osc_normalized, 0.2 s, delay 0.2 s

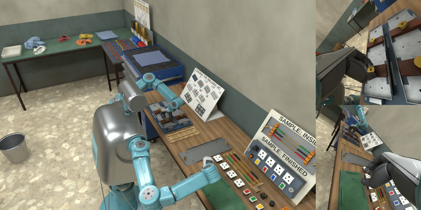R 391 -437 192, 15 21 -97, 55 79 26, 22, tips 15 29 124, 22 65 125, 4 65 125. L 450 201 63, -1 0 -100, 51 -86 0, 18, tips 17 -29 124, 24 -64 126, 6 -62 124. Base. Camera -128 -1109 1198, 30 76 -57, 92 -39 -4

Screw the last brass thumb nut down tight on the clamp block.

[0.000, 0.000, 0.000, 0.000, 0.000, 0.000, 0.54, 0.000, 0.000, 0.000, 0.000, 0.000, 0.000, 0.000, 0.000, 0.000, -0.003, 0.002, 0.001, 0.001, 0.000, 0.416, 0.49, 0.002, 0.014, 0.002, 0.001, -0.012, 0.000, 0.000, -0.014, 0.001, 0.000, 0.000, 0.000]
